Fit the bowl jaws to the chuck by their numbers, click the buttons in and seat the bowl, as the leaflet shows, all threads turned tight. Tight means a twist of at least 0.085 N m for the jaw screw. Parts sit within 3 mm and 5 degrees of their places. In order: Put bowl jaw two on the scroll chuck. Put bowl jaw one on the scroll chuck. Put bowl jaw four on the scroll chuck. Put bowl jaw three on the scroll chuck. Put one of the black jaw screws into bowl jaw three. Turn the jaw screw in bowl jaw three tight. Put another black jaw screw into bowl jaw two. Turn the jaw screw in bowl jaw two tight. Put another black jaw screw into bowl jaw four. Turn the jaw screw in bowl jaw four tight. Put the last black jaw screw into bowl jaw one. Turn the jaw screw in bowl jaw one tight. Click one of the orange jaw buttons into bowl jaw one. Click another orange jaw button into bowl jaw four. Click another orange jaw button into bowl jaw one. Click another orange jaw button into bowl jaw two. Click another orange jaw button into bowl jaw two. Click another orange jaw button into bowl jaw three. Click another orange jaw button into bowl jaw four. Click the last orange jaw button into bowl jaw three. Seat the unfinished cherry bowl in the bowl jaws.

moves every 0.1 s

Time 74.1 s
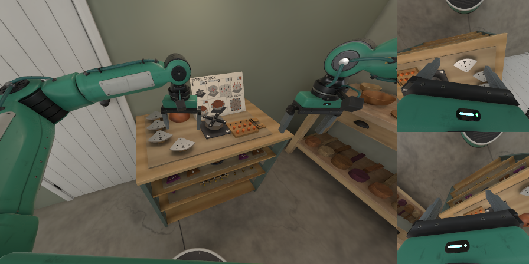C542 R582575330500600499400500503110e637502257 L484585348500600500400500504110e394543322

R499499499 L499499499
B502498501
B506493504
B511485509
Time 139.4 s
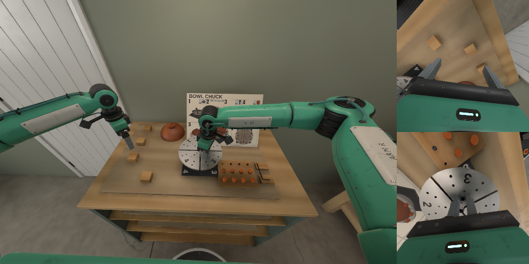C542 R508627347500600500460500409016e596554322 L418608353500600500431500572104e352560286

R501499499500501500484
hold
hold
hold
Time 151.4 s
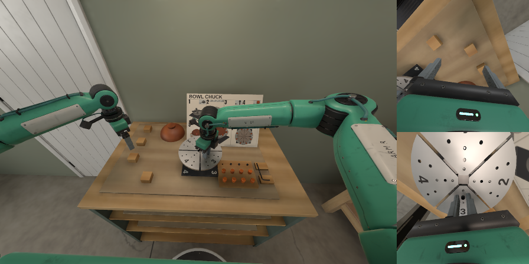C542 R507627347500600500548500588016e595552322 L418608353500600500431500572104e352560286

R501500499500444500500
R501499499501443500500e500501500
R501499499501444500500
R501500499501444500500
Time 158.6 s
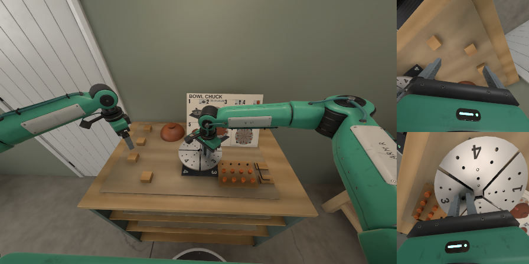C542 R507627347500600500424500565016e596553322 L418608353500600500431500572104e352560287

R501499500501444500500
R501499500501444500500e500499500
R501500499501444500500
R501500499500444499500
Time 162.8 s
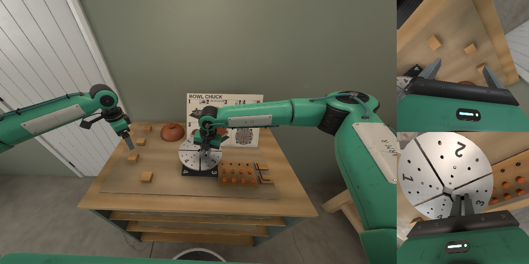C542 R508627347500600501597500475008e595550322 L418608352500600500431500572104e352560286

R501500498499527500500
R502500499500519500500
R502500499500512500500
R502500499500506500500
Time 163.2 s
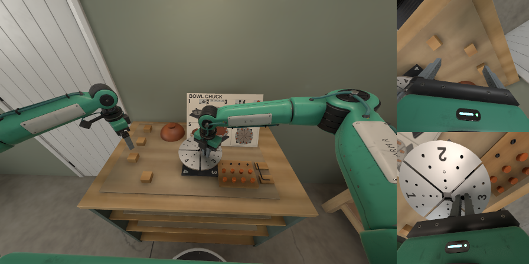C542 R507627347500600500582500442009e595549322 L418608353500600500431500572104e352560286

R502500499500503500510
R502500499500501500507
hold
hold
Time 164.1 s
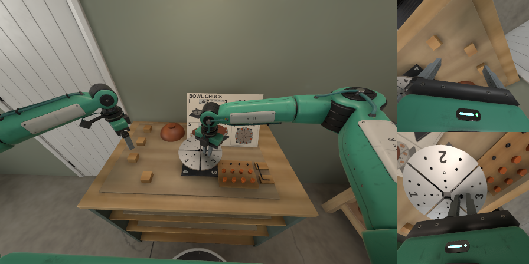C542 R510623347500600500586500448016e596547321 L418608353500600500431500572104e352560286

R530493498501460500500
R538498498500452500500e531501486
R540499498500450500503e532502484
R539499498501449500500e531503483
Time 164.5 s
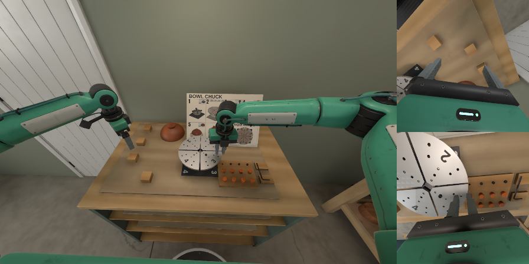C542 R525622347500600500599500516019e609547316 L418608353500600500431500573104e351560286

R539500498501448499500e530504482
R539500498501448499500e529503481
R539500498500448499500
R539499499500448499500
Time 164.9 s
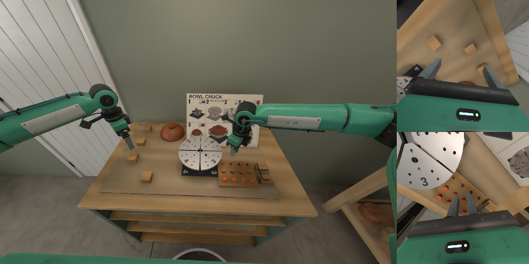C542 R541623346500600500559500581019e622549307 L418608353500600500431500572104e351560286

R539500498500448500500
R540503498500448500500
R537509498500451499500e521506480
R528520499500463499500e512507488
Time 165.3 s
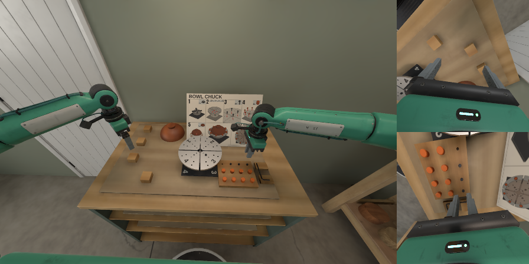C542 R557626346500600500490500599019e633552297 L418608353500600500431500572104e351560287

R518529499500476499500
R508530500500488500500
R502524499
R500513499
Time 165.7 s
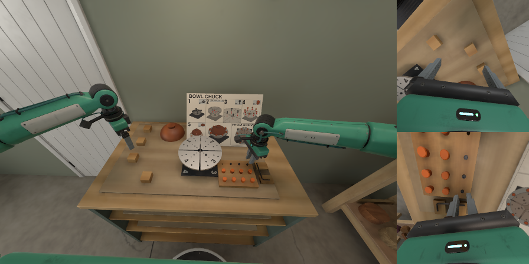C542 R560637346500600499475501597019e635556295 L418608353500600500431500572104e351560286

R500504499501500500500
hold
hold
R499506498
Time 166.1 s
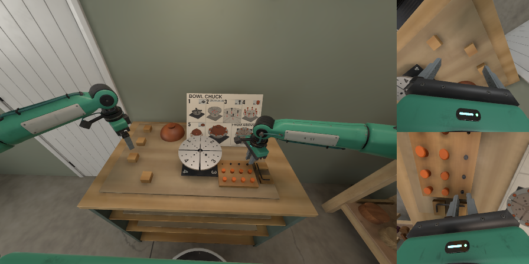C542 R560638346500600500475500597019e635557296 L418608353500600500431500572104e351560287

R498513497
R498516497
R499513499
R500508499
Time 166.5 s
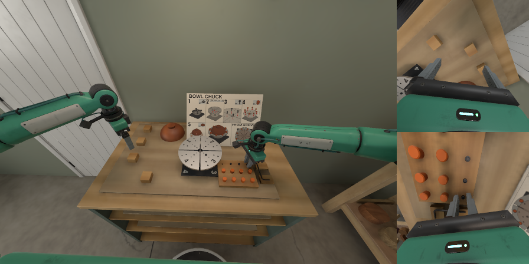C542 R560644345500600500474500597019e634560297 L418608353500600500431500572104e351560286

hold
R501500499
R501499499500500500481
hold
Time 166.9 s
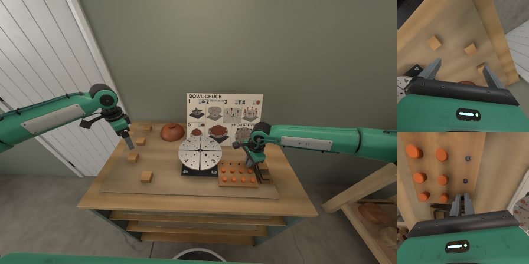C542 R560645345500600500475500597008e634560297 L418608353500600500431500572104e351560287

R500499500
hold
hold
hold
R500495499
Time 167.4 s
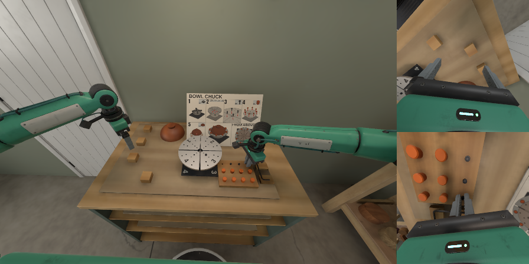C542 R560644346500600500475500597008e634560297 L418608353500600500431500572104e351560286

R500491498
R500490498
R500489499
R501484499
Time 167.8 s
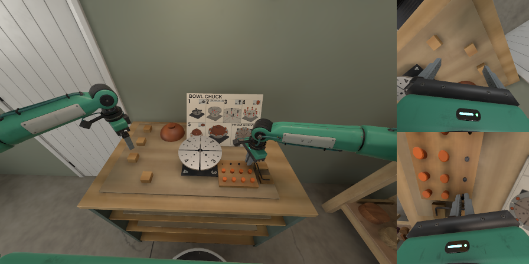C542 R560640346500600500475500597008e635559296 L418608353500600500431500572104e351560287

R500477499e499488500
R498463500500497500500e500482499
R493453501500491500500e498481501
R481457504500476500500e488482511
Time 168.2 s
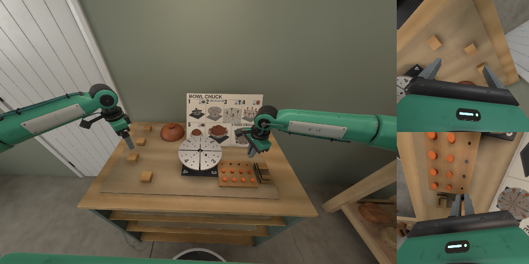C542 R558624346500600500465500594008e635552295 L418608353500600500431500572104e351560287

R469471508500461499500e477487522
R462482511500453499500e471493527
R461490511500452500500e469497527
R461494511500451500500
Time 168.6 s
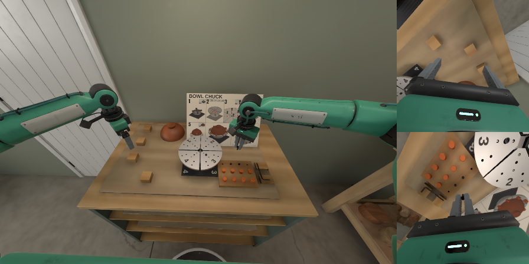C542 R542617351500600499413501549008e624548305 L418608353500600500431500572104e352560286

R462496510501451500500
R462498510501451500500
R462499510500451500500
R462500511500451500500e465503520
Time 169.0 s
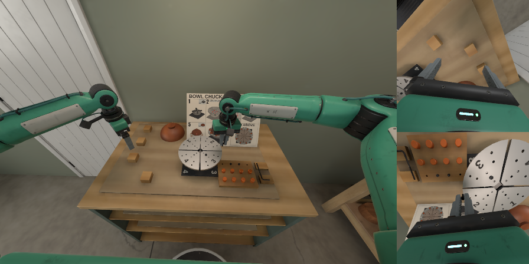C542 R525617356501600499402500479008e610549315 L418608353500600500431500572104e351560286

R462500511501451501500e465502518
R464499510501453501500
R468499508501458500500
R478503505501470500500
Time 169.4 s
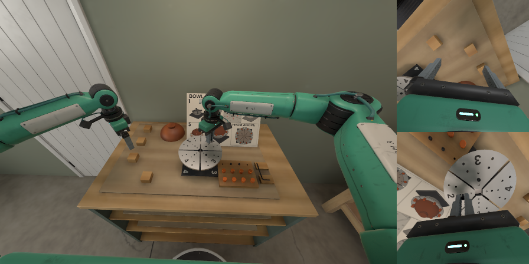C542 R510617360500600500435500424008e596550322 L418608353500600500431500572104e352560286

R487506503500482500500
R496504501500492500500
hold
hold
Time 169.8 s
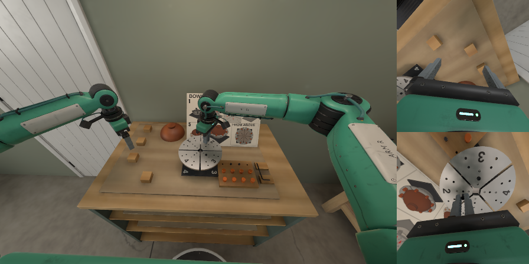C542 R508618361500600500444500417008e592552323 L418608353500600500431500572104e352560286

hold
R501506498
R501511498
R502512498
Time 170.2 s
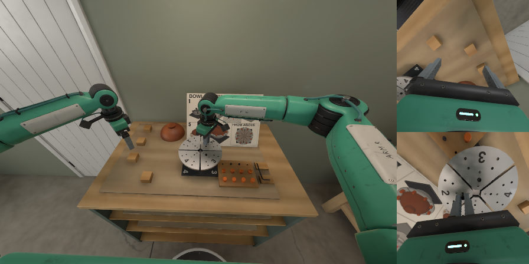C542 R508622361500600500444500417008e592553323 L418608353500600500431500572104e352560286

R502509499
R501507499
R500506499
R501505499
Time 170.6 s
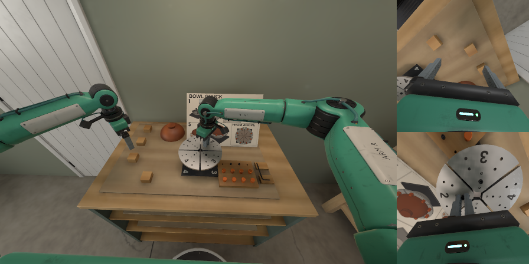C542 R508625361500600500444500417008e592555324 L418608353500600500431500572104e352560286

R501504499
R501502498
hold
hold
R501501498500523500500
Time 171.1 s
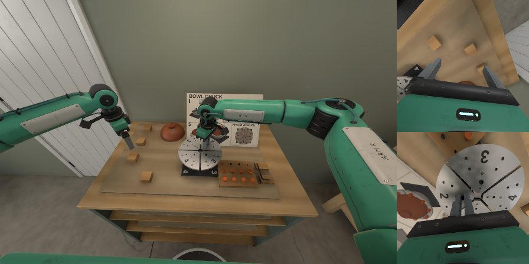C542 R508626361500600500444500417008e592556324 L418608353500600500431500572104e352560286

R501501498500546501500
R501501498500555501500e499497500
R501501499499556500500
R501501499499557500500
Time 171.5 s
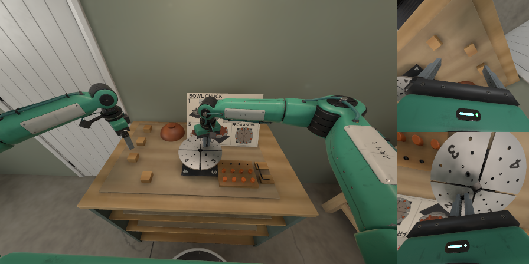C542 R508625361500600500403500476008e592554324 L418608353500600500431500572104e352560287

R502501499499557501500
R502501499500556501500
R502501499500557500500
R502501499499557500500e497498501
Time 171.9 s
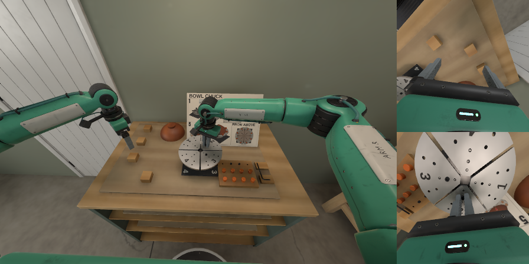C542 R508625361500600500412500547008e592554324 L418608353500600500431500572104e352560287

R502501499499557501500
R502501498500557500500
R502501498500556500500
R502501498499556500500e499498500
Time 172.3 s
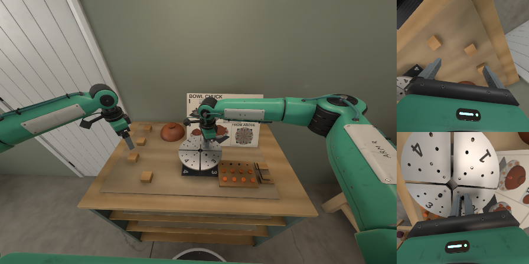C542 R508626361500600500485500599008e592553324 L418608353500600500431500572104e352560286

R502500498499557500500
R502500498499556500500
R502500498499557500500
R502500497499557500500e496496501
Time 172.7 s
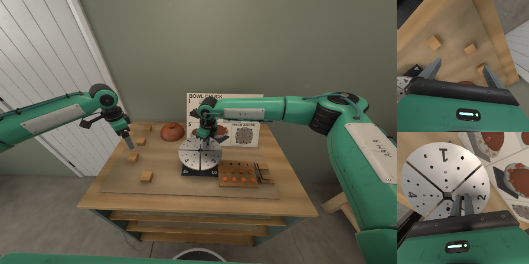C542 R508626361500600500564500577008e592552323 L418608353500600500431500572104e352560286

R502500497499556500500
R502500497499556500500
R502500497499556501500
R502500497499556501500e496496501
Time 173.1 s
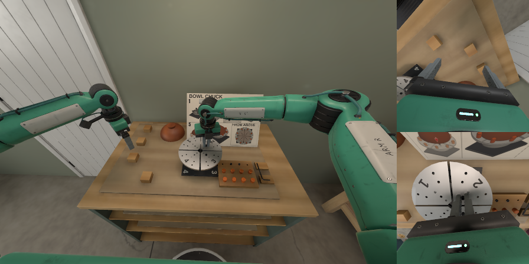C542 R508626361500600501600500505008e591550323 L418608353500600500431500572104e352560286

R501500497499556500500
R501500497499557500500
R501500497499557500500
R501500497499557501500
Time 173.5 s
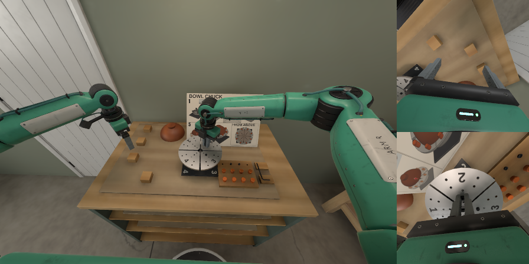C542 R508626361500600501571500429008e590547323 L418608353500600500431500572104e352560286

R501500497499556501500
R501500497499556501500e495495501
R500500497499553500510
R500500498499533500508
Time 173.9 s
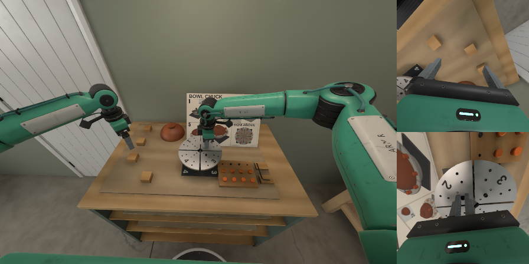C542 R508626361500600501497501400018e589545323 L418608353500600500431500572104e352560286

R501499499499512501500
R502501499
R501503499500496500500
R501502499501477500500
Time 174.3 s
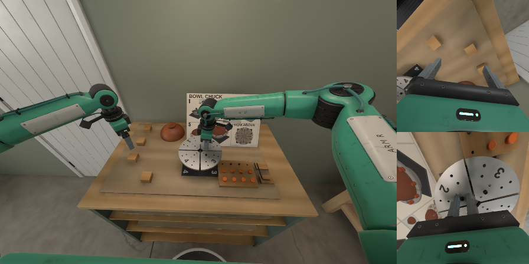C542 R508627361500600500489500401016e589545323 L418608353500600500431500572104e352560286

R501500499501456500500
R501500499500446500500
R501500499500444499500
R501500499501444500500e499505501
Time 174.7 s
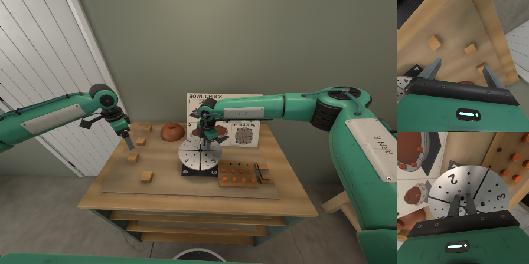C542 R508627361500600499558499418016e590548324 L418608353500600500431500572104e352560286

R501500499501444500500
R502500500501444500500
R501500500501445500500
R501500499501445500500
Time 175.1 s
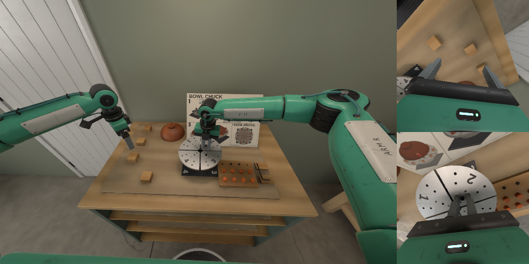C542 R508627361500600500599500488016e591550324 L418608353500600500431500572104e352560287

R501500499501443500500
R501500500500443500500
R501500500500445500500e500502500
R501500499501445500500
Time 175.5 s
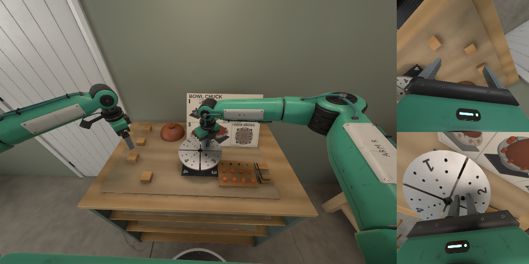C542 R508627361500600500576500566016e591552324 L418608353500600500431500572104e352560287

R501500499501444500500
R501500499500443500500
R502500499500444500500
R502500499501445500500
